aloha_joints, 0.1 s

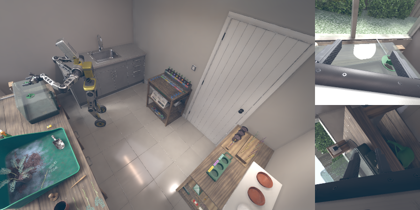R joints 99 -13 -115 133 57 -110 69, 286 2 163, 76 -9 -64, -62 15 -77, 35. L joints 118 78 -105 124 36 -54 -111, 536 331 412, 97 6 -25, 6 -100 0, 110. Torso joints 485. Base. Camera -533 1824 1475, -24 -64 -73, -97 23 11
[2.057, 1.361, -1.825, 2.160, 0.625, -0.936, -1.931, 1.00, 1.726, -0.234, -2.005, 2.313, 0.986, -1.924, 1.201, 0.32, 0.485, 0.000, 0.000, 0.000]

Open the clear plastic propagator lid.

[2.057, 1.368, -1.825, 2.159, 0.628, -0.930, -1.937, 1.00, 1.723, -0.239, -2.005, 2.308, 0.988, -1.925, 1.202, 0.32, 0.485, 0.014, 0.000, 0.058]
